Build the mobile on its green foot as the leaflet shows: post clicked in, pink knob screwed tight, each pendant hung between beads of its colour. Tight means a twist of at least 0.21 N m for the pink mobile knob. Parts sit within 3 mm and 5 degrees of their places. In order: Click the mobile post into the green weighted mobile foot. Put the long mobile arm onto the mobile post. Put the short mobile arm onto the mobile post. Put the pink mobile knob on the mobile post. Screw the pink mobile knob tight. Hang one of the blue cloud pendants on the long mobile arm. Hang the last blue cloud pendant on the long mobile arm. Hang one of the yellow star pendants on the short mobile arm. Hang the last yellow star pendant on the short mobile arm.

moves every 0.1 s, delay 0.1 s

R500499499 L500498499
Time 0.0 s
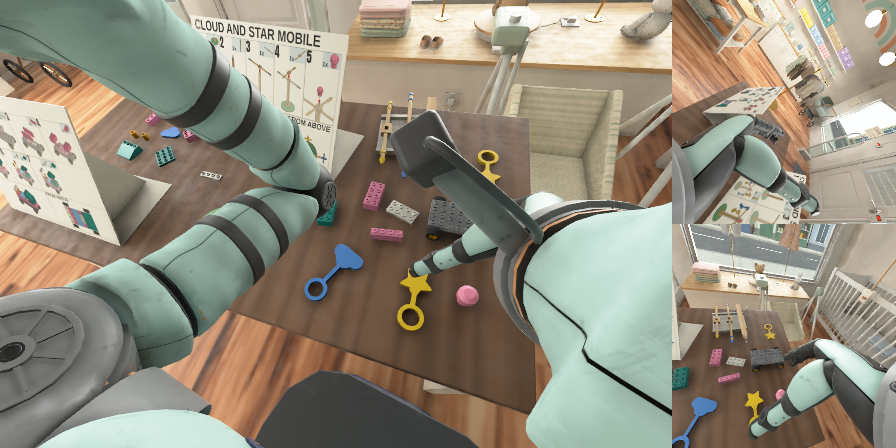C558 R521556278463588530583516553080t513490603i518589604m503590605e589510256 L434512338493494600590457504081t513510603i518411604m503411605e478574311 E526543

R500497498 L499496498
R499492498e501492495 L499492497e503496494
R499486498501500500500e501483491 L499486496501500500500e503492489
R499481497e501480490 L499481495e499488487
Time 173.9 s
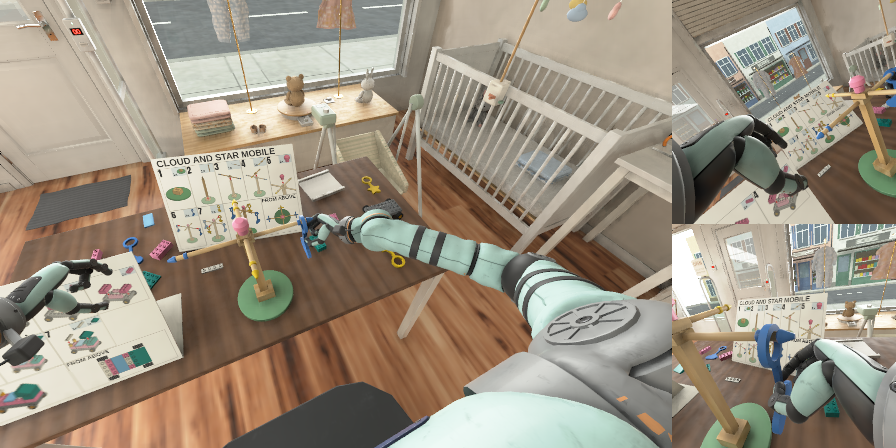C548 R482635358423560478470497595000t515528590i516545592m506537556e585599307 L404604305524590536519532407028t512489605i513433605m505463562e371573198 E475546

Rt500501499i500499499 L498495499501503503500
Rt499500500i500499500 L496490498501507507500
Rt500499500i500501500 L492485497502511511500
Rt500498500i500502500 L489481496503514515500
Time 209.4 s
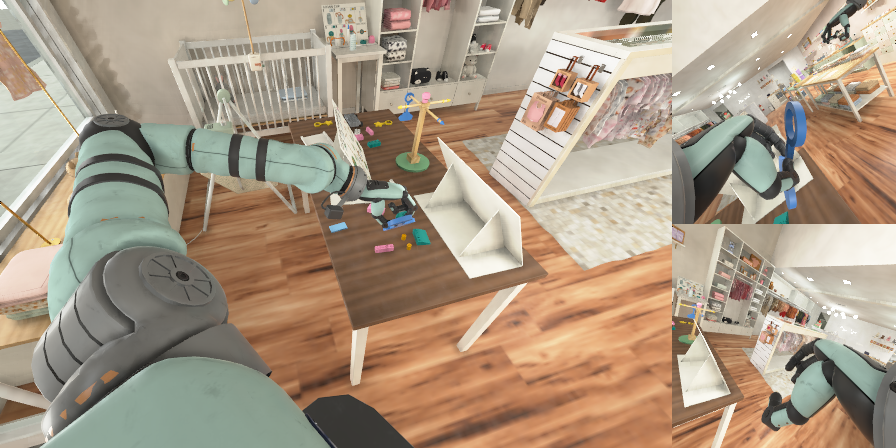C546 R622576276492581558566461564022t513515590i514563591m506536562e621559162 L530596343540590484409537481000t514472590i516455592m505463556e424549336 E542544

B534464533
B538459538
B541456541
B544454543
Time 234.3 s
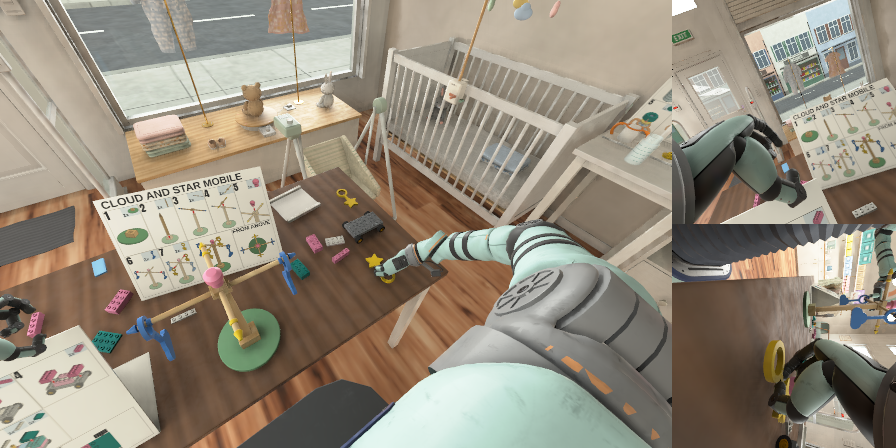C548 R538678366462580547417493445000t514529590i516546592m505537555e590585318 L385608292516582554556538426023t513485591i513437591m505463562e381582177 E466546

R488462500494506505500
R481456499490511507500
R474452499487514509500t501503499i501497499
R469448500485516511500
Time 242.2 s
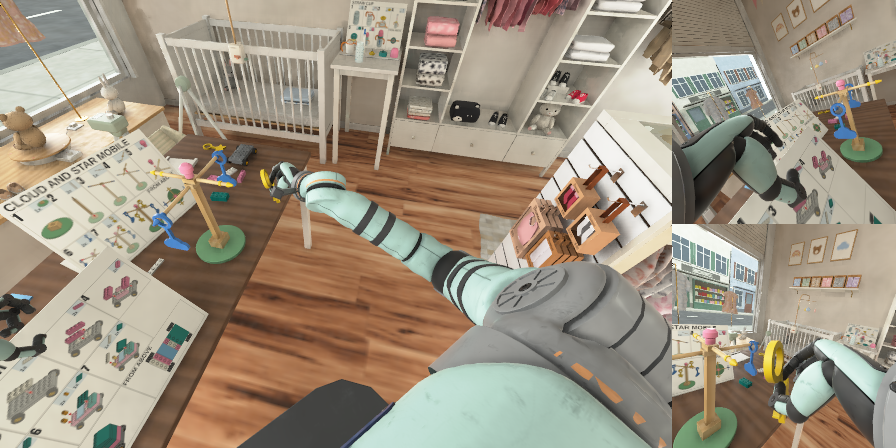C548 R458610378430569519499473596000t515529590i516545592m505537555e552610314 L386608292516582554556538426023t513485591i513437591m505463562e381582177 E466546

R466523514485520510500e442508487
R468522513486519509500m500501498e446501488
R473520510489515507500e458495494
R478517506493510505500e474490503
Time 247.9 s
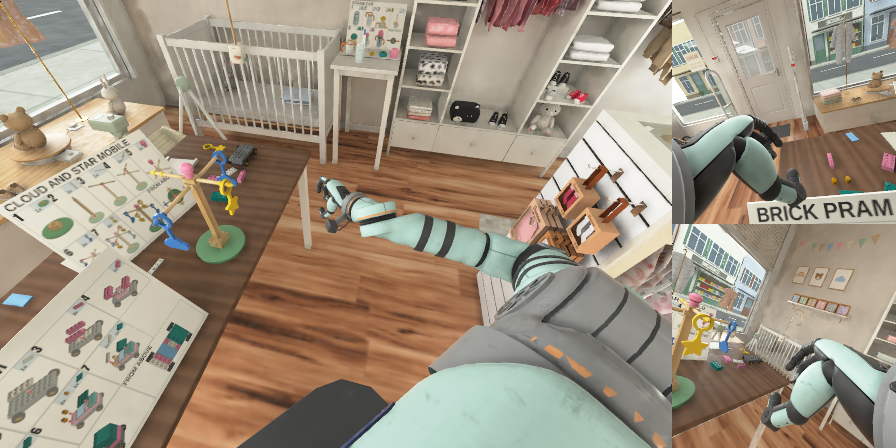C548 R492616373445577533483451585022t514515591i513564591m505536562e589596311 L354606257478583551598517514023t513485591i513437591m505463562e393593166 E466546

hold
hold
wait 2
E507500
E525500
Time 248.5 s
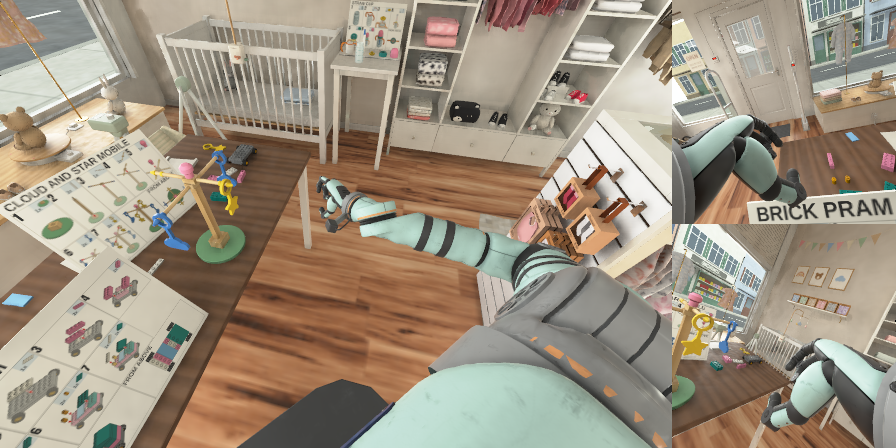C548 R492616373445577534483451585022t514515591i513564591m505536562e589596310 L354606258478583551598517513023t513485591i513437591m505463562e393593166 E466546

E553500
E584500
E612500
E635500
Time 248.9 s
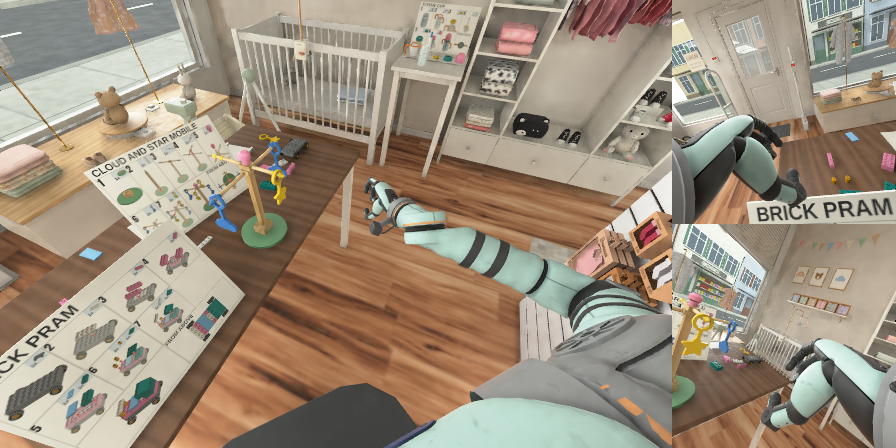C548 R537616369458577549511451586022t514515591i513564591m505536562e610596279 L370606301495583555597517482023t513485591i513437591m505463562e379593202 E484546

E650500
E656500
E653500
E642500
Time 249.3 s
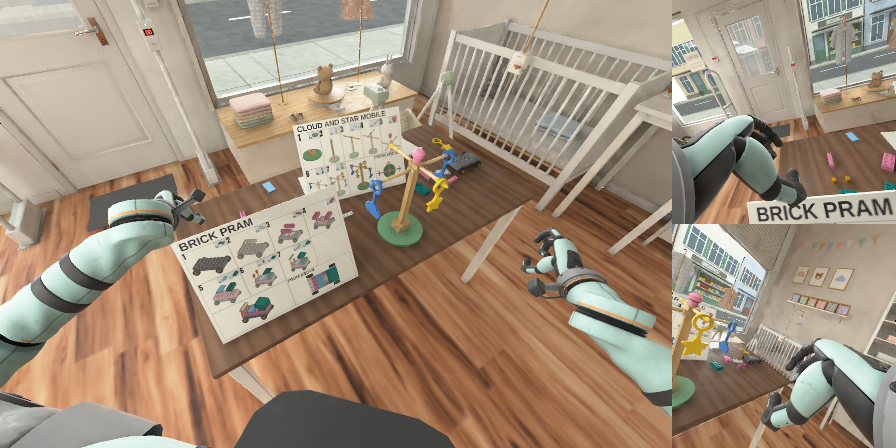C548 R616616315498577564562451561022t514515591i513564591m505536562e617596199 L443606366531583546565517426023t513485591i513437591m505463562e388593283 E523546

E622500
E595500
E562500
hold
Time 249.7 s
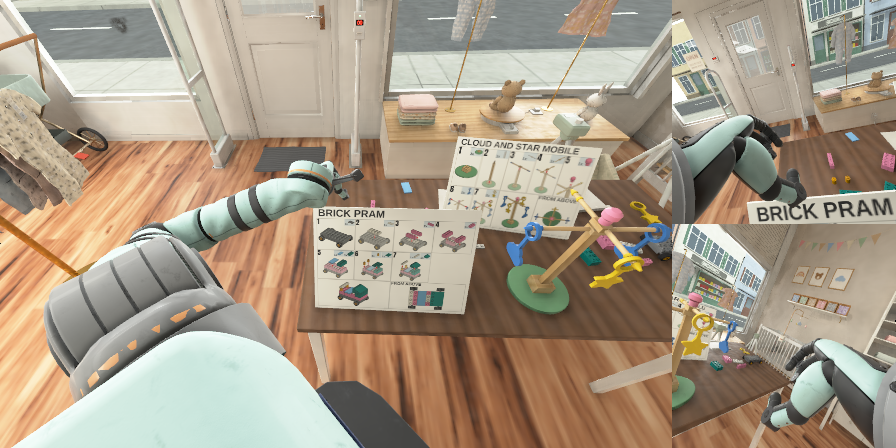C548 R642616253527577558583451527022t514515591i513564591m505536562e591596150 L511606377548583527525517405023t513485591i513437591m505463562e425593327 E549546

hold
hold
hold
hold
hold
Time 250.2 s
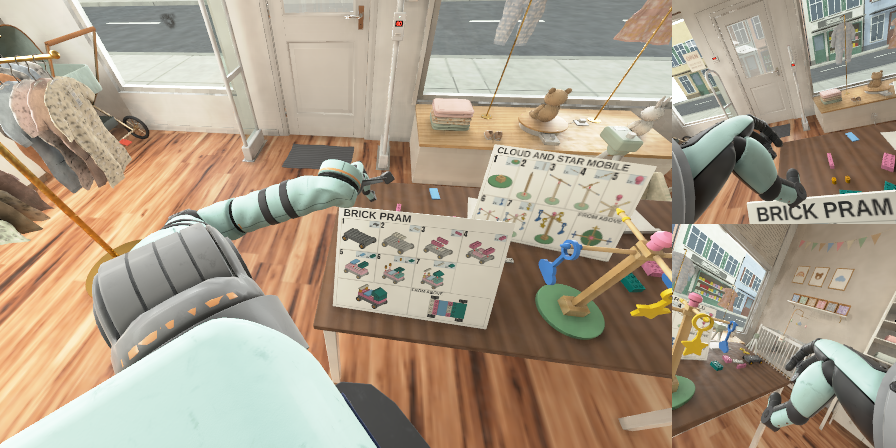C548 R643616247529577557584451523022t514515591i513564591m505536562e587596145 L517606376549583525520517404023t513485591i513437591m505463562e429593331 E552546

hold
B498502499
B494506495
B488512490
B482518486
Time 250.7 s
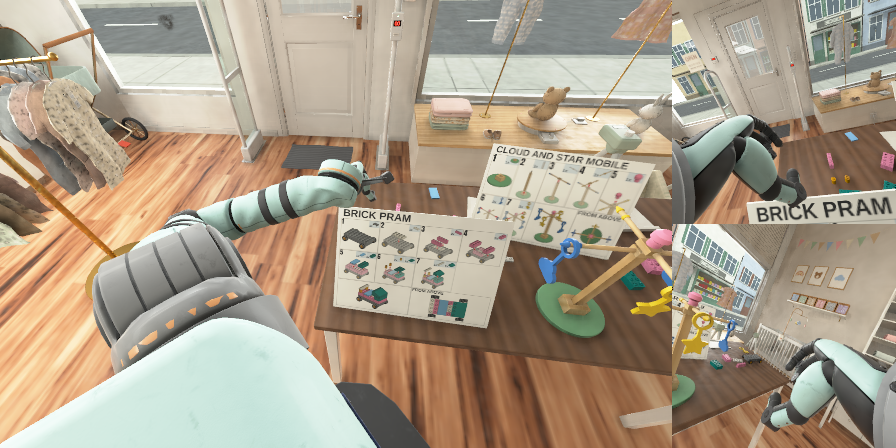C548 R642617247529577557584451523022t514515591i513564591m505536562e585596145 L517606376549584525520517404023t513485591i513437591m505463562e427593331 E552546

B476524481
B471529477
B466534473
B462539469
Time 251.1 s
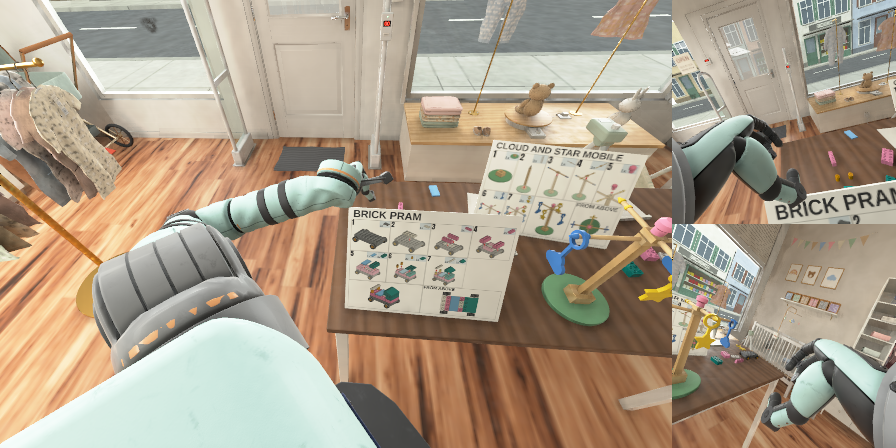C548 R642616247529577557584451523022t514515591i513564591m505536562e587596145 L517606376549583525520517404023t513485591i513437591m505463562e428593331 E552546

B459543466
B456545464
L498499501500500500500 B454547462
B453549461
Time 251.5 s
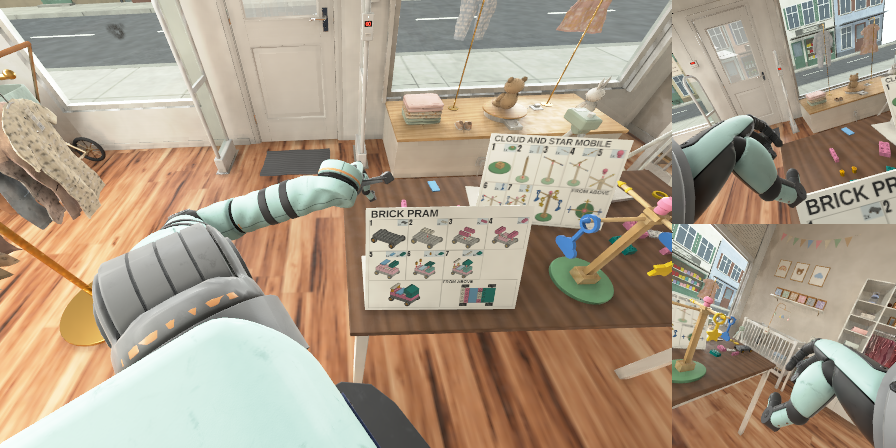C548 R643616247529577557584451523022t514515591i513564591m505536562e587596146 L517606376549583525520517404023t513485591i513437591m505463562e429593331 E552546

B453549462
B453549462
B455547463
B457545465
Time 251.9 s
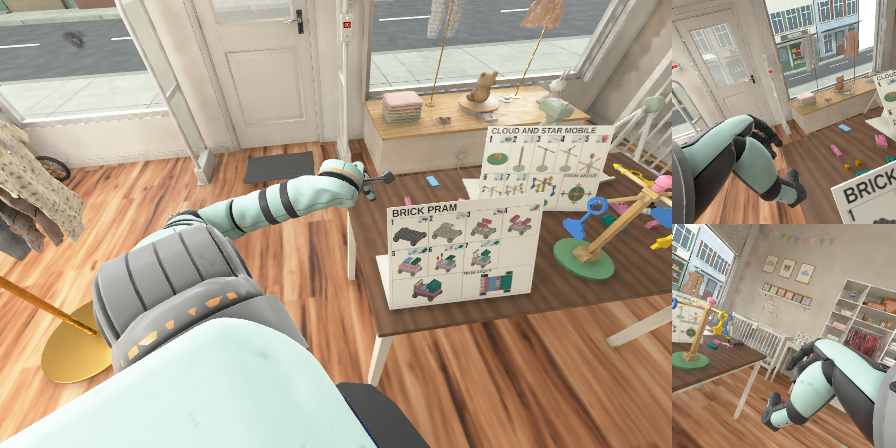C548 R643616247529577557584451523022t514515591i513564591m505536562e593596147 L518606376549583525520517404023t513485591i513437591m505463562e432593330 E552546

B460541467
B464537470
B468533474
B472528478
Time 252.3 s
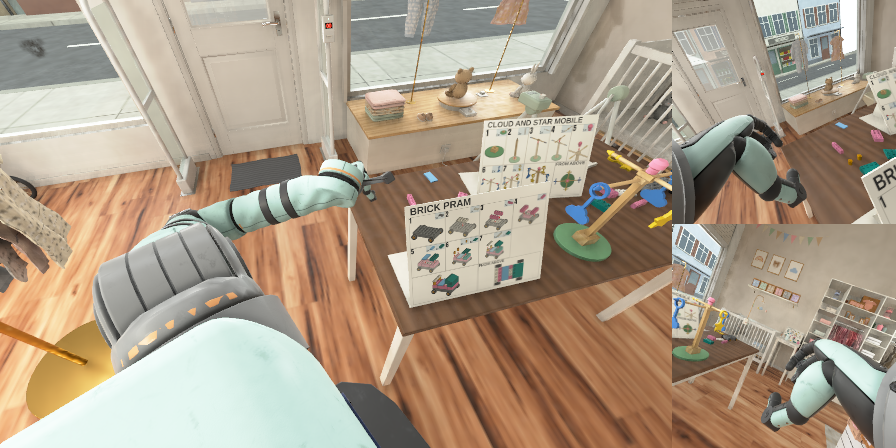C548 R643616247530577557584450523022t514515591i513564591m505536562e589596145 L518606376549583525520517404023t513485591i513437591m505463562e431593331 E552546

B477522482
B484516487
B490510492
B496505496
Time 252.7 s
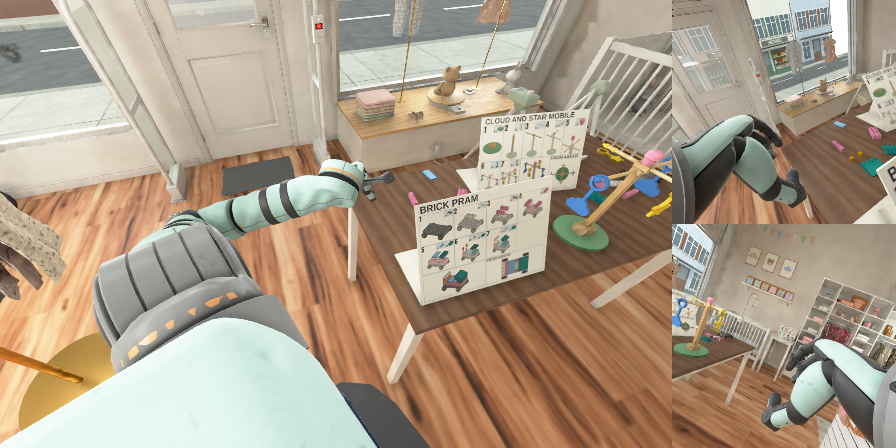C548 R644616246530577557584450523022t514515591i513564591m505536562e589596145 L518606376549583525520517404023t513485591i513437591m505463562e431593331 E552546

B499506497
B500512493
B500521487
B500530482
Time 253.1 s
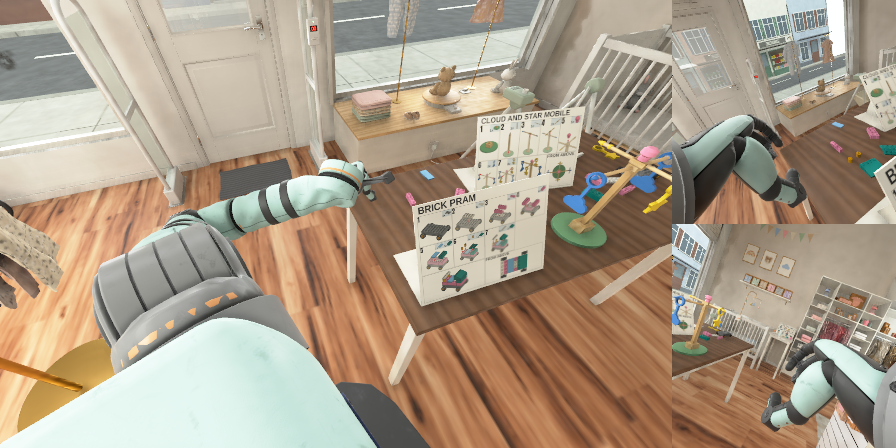C547 R642617247529577557584451523022t514515591i513564591m505536562e585596147 L517605377548584526520518404023t513485591i513437591m505463562e427593333 E552546

B500538477
B499546472
B499552468
B500557465
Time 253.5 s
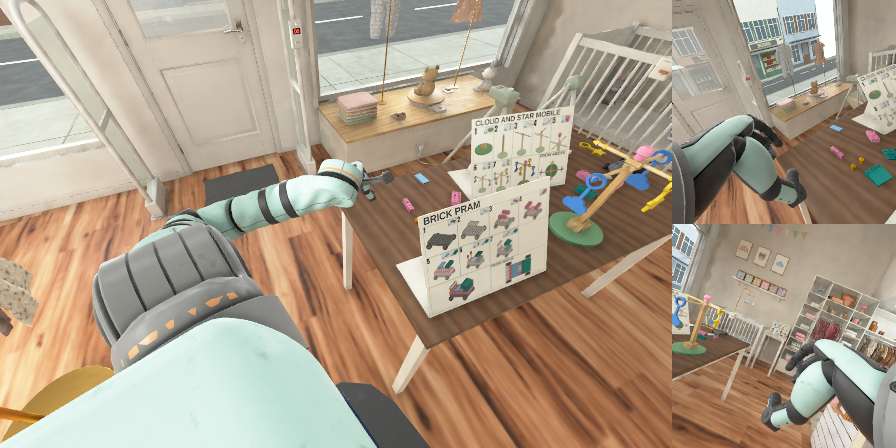C547 R643616247529577557584451523022t514515591i513564591m505536562e587596146 L517606377549583525520517404023t513485591i513437591m505463562e429593331 E552546

B500562463
B500565461
B500567460
B500568459
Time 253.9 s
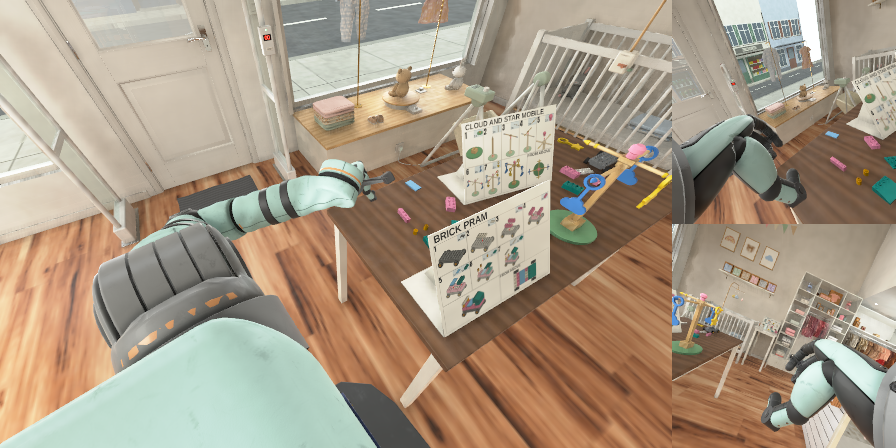C548 R643616247529577557584451523022t514515591i513564591m505536562e587596146 L517606376549583525520517404023t513485591i513437591m505463562e429593331 E552546

B500567460
B500565461
B500562462
B500558465
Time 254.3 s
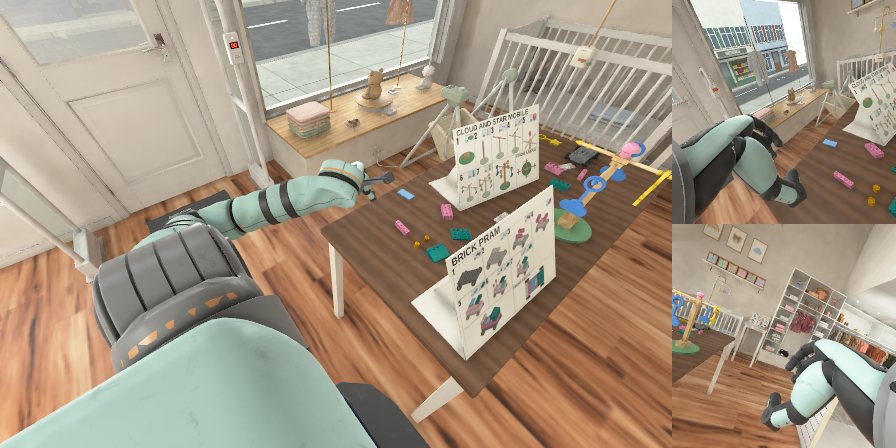C548 R643616246530577557584451523022t514515591i513564591m505536562e588596145 L518606376549583525520517404023t513485591i513437591m505463562e430593331 E552546

B500553468
B500547471
B499540476
B499532481
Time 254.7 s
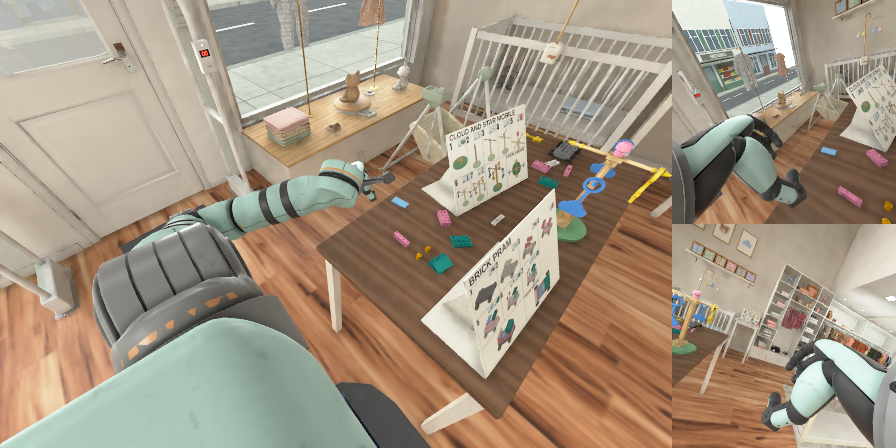C548 R643616246530577557584451523022t514515591i513564591m505536562e588596144 L518606376549583525520517404023t513485591i513437591m505463562e430593330 E552546

B500523486
B500514491
B499506496
B498505497
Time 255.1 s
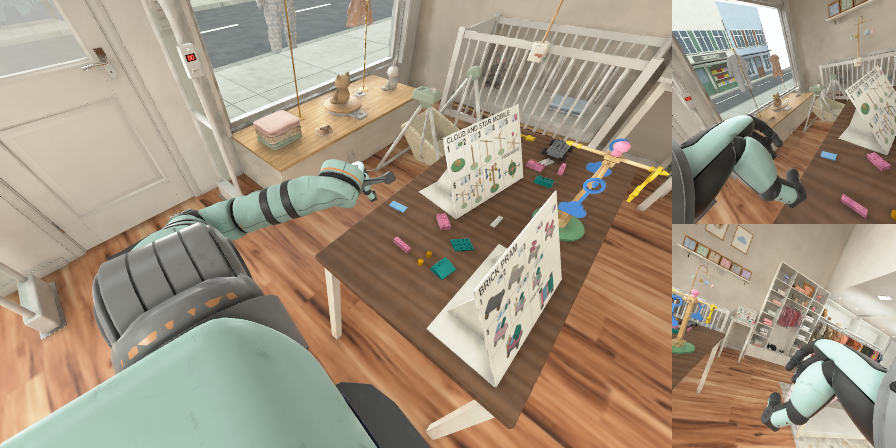C548 R644616246530577557584451523022t514515591i513564591m505536562e588596144 L518606376549584525520517404023t513485591i513437591m505463562e430593330 E552546

B494511493
B490519487
B486527482
B483535477
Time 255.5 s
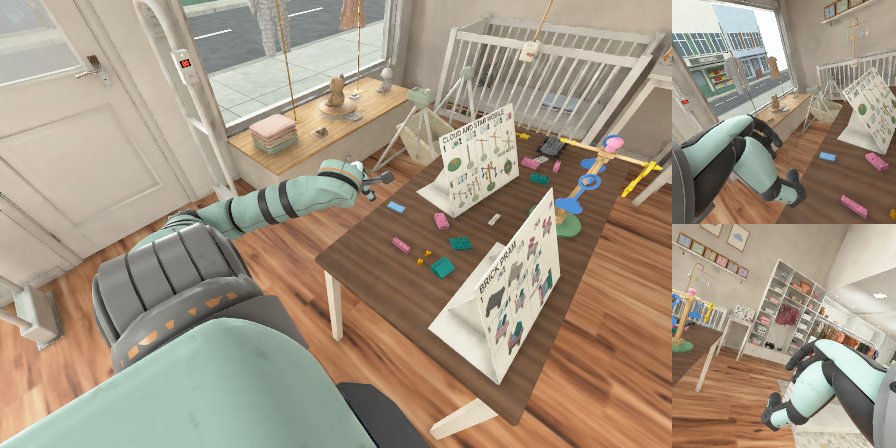C547 R642617247529577557584451523022t514515591i513564591m505536562e585596146 L516605377549584526520518404023t513485591i513437591m505463562e427593332 E552546

B480541472
B477547468
B474552465
B473556463
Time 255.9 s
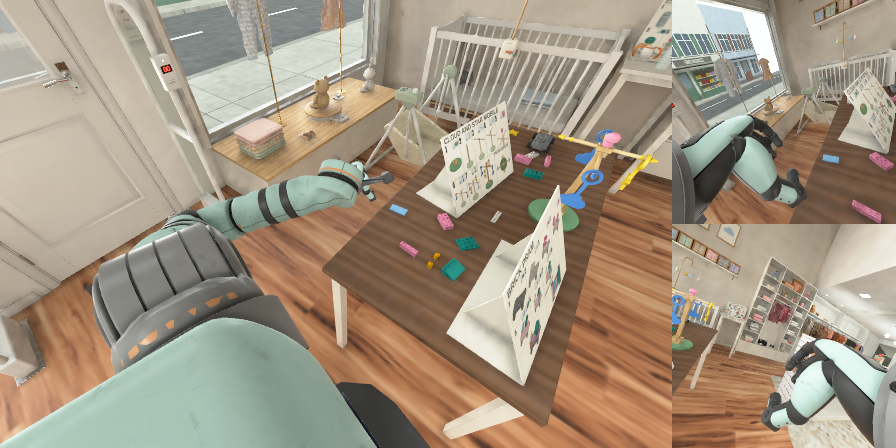C548 R643617247529577557584451523022t514515591i513564591m505536562e587596146 L517606376549584525520517404023t513485591i513437591m505463562e429593331 E552546

B472559461
B471560459
B470561459
B471560460
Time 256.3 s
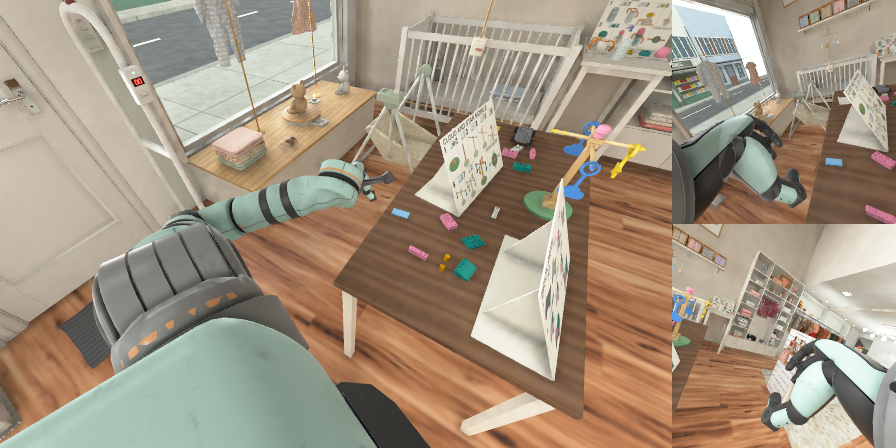C548 R643616247529577557584451523022t514515591i513564591m505536562e588596146 L518606376549583525520517404023t513485591i513437591m505463562e430593331 E552546

B472558461
B473555463
B475551466
B478546469
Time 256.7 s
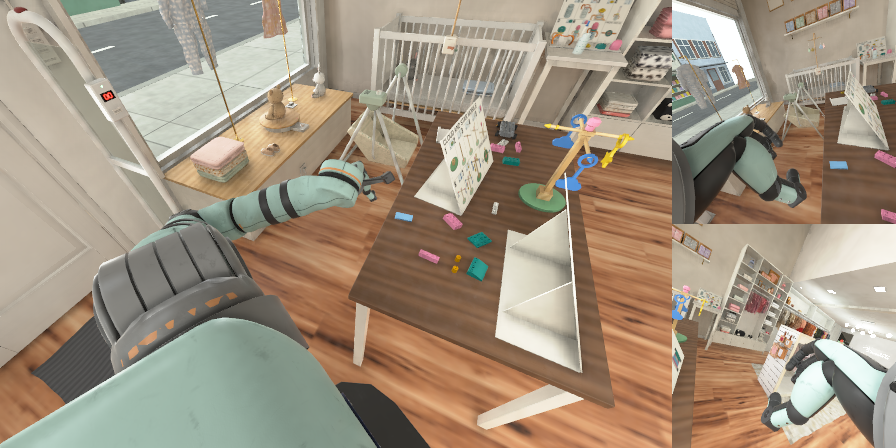C548 R643616247530577557584451523022t514515591i513564591m505536562e588596145 L518606376549583525520517404023t513485591i513437591m505463562e430593331 E552546

B481540473
B483533478
B487526482
B491518488
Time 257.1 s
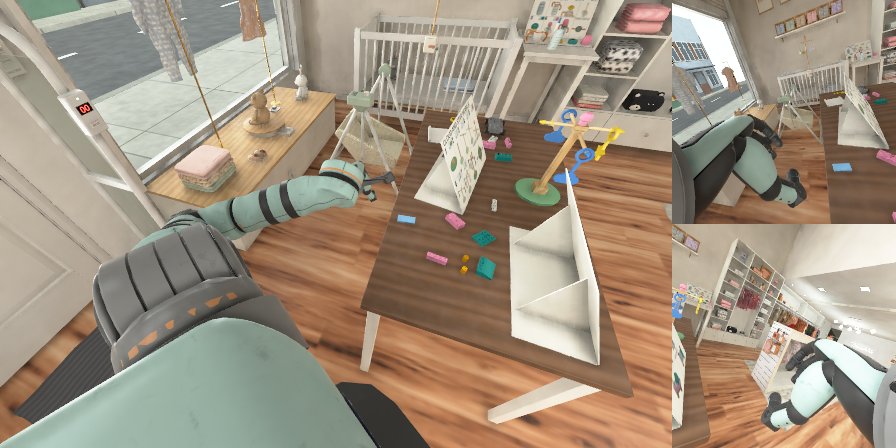C548 R644616246530577557584450523022t514515591i513564591m505536562e589596145 L518606376549583525520517404023t513485591i513437591m505463562e431593330 E552546

B495510494
B498505497
B499507496
B498514491
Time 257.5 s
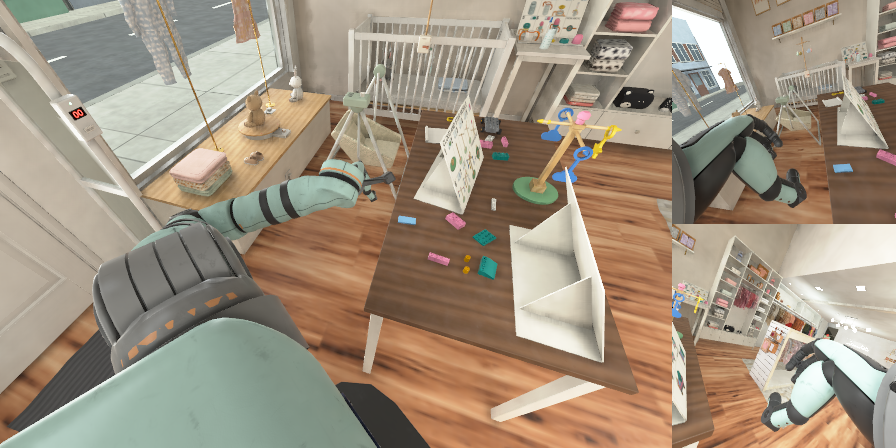C547 R643617247529577557584451523022t514515591i513564591m505536562e587596146 L517606376549583525520518404023t513485591i513437591m505463562e429593332 E552546

B496523486
B494532482
B493540478
B492547474
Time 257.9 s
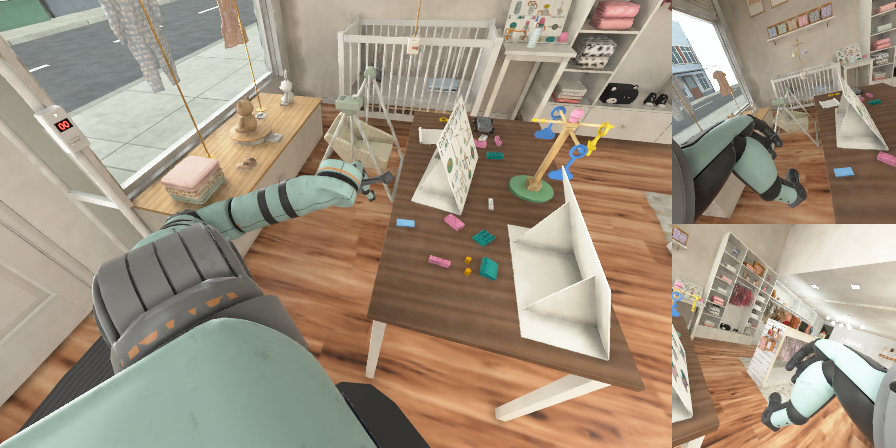C547 R642616247529577557584451523022t514515591i513564591m505536562e587596146 L517606377549583525520517404023t513485591i513437591m505463562e428593332 E552546

B491553470
B491558467
B491562465
B490564464
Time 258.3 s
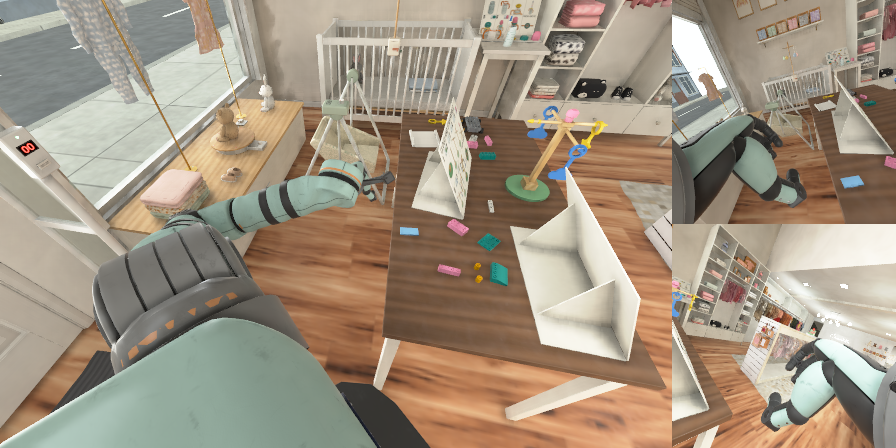C547 R643617247529577557584451523022t514515591i513564591m505536562e587596146 L517606377549583526520518404023t513485591i513437591m505463562e429593332 E552546

B489567463
B489568462
B490567462
B490566463
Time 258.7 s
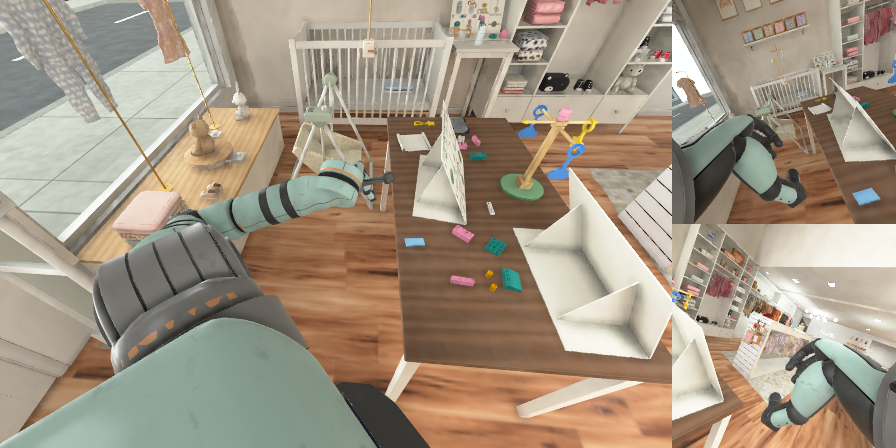C548 R643616247530577557584451523022t514515591i513564591m505536562e588596146 L518606376549583525520517404023t513485591i513437591m505463562e430593331 E552546

B490563465
B491559467
B492554469
B492548472
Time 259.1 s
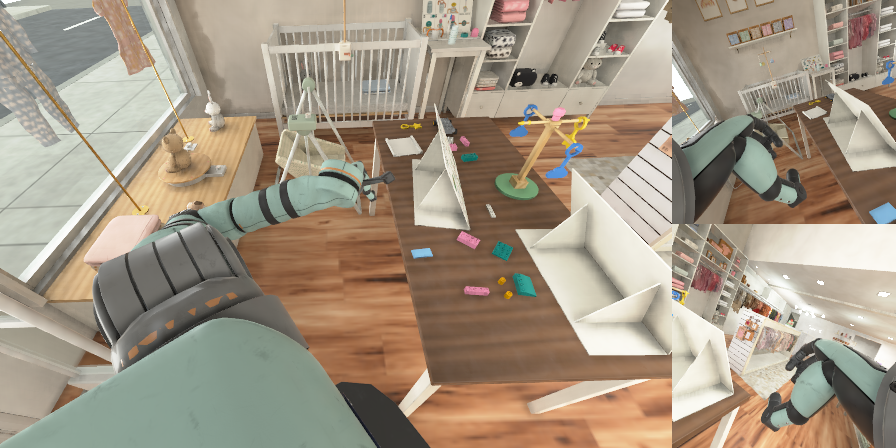C548 R643616246530577557584451523022t514515591i513564591m505536562e588596145 L518606376549583525520517404023t513485591i513437591m505463562e430593330 E552546

B493542476
B494534481
B495526485
B497518490
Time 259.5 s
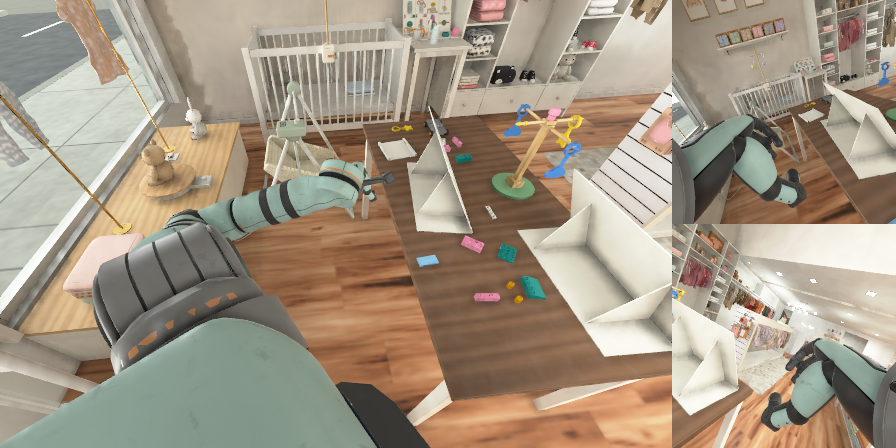C548 R644616246530577557584451523022t514515591i513564591m505536562e589596144 L518606376549583525520517404023t513485591i513437591m505463562e431593330 E552546

B498510495
B500505497
B502508495
B504516490
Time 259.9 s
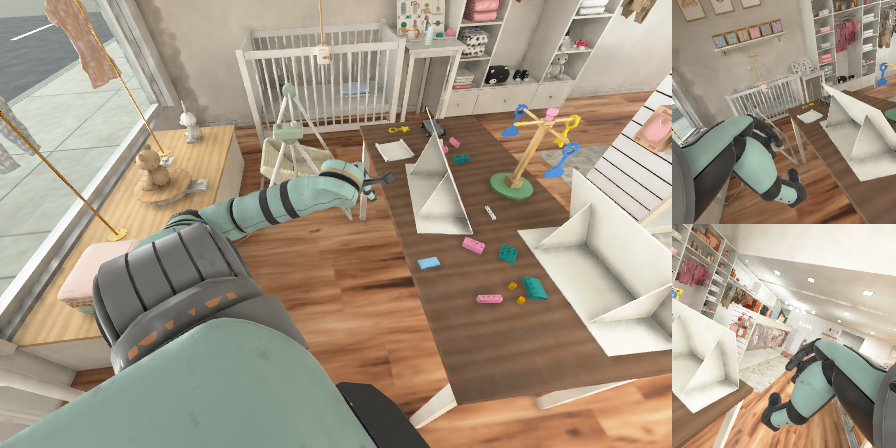C548 R643616246530577557584451523022t514515591i513564591m505536562e588596145 L518606376549583525520517404023t513485591i513437591m505463562e430593331 E552546

B505525484
B507533479
L495502505 B509541475
B511548470
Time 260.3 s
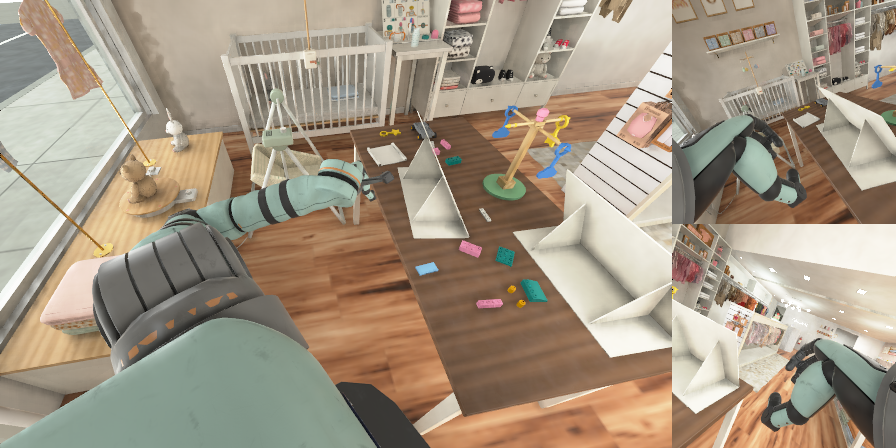C547 R643616247529577557584451523022t514515591i513564591m505536562e587596147 L517606377549583526520517404023t513485591i513437591m505463562e429593332 E552546

B513554466
B514558464
B514561461
B515564459
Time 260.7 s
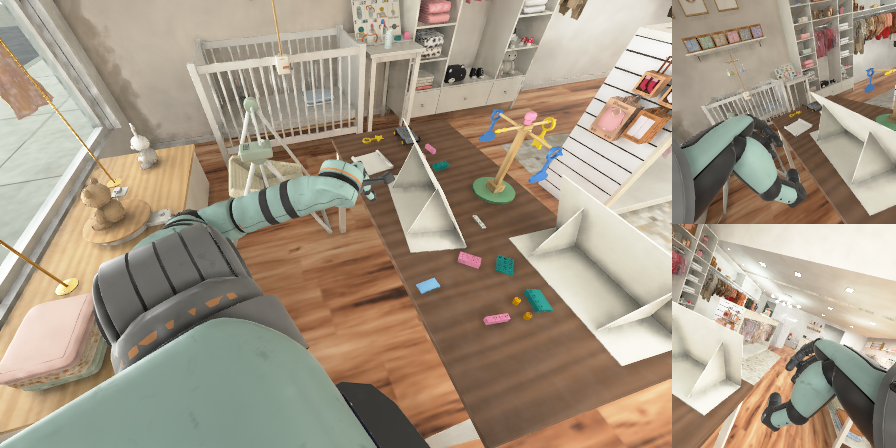C548 R643617247529577557584451523022t514515591i513564591m505536562e587596146 L517606376549583525520517404023t513485591i513437591m505463562e429593331 E552546

B516566459
B516567459
B515565459
B515563461
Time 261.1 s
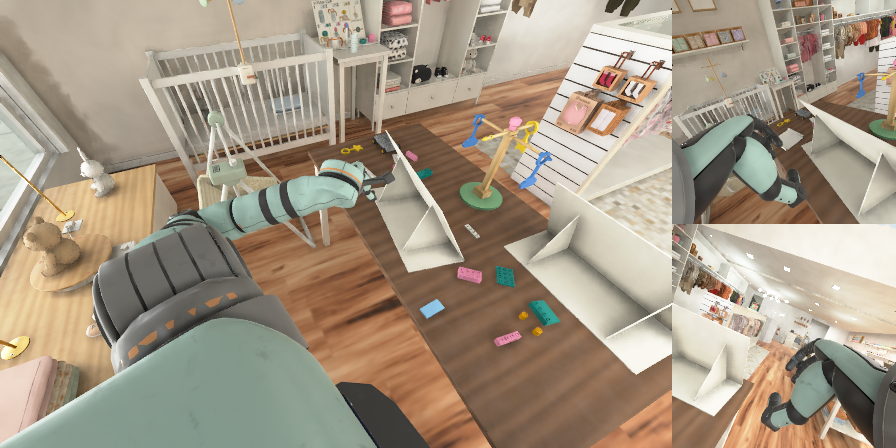C548 R643616247530577557584451523022t514515591i513564591m505536562e591596144 L518606376549583525520517404023t513485591i513437591m505463562e430593326 E552546

B514559463
B513554466
B511549469
B510543473
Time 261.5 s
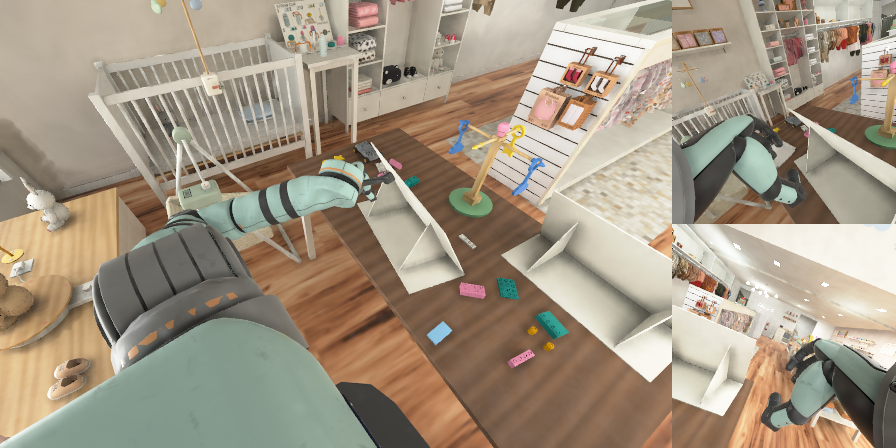C548 R643616246529577557584451523022t514515591i513564591m505536562e588596144 L518606376549584525520517404023t513485591i513437591m505463562e430593330 E552546

B508535478
B506527484
B504518489
B502509494
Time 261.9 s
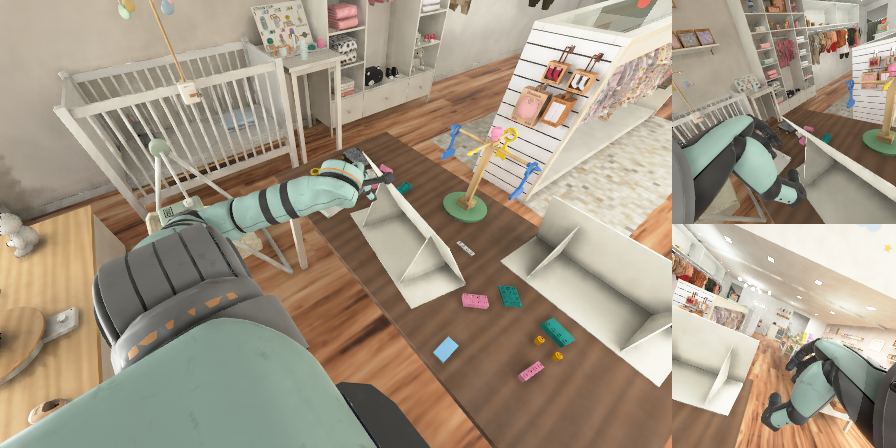C548 R643616246530577557584451523022t514515591i513564591m505536562e588596143 L518606375549583525520517404023t513485591i513437591m505463562e430593329 E552546

hold
hold
hold
hold
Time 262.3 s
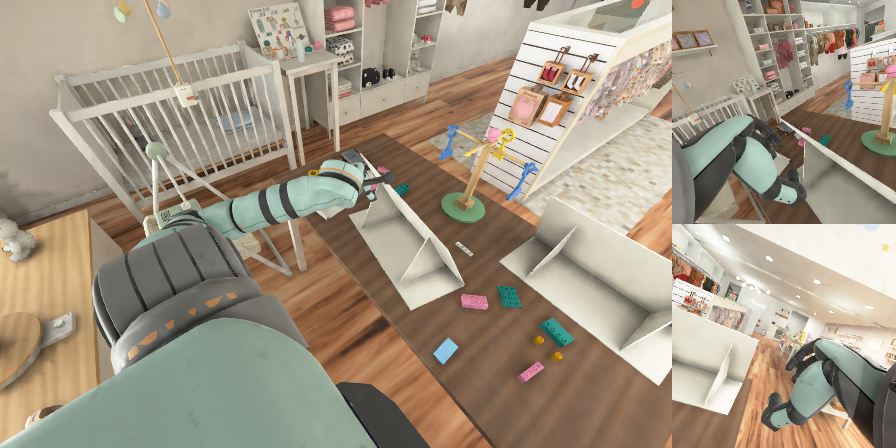C547 R643617247529577557584451523022t514515591i513564591m505536562e587596146 L517606376549583525520518404023t513485591i513437591m505463562e429593331 E552546

hold
B500502499
B499509495
B498517489
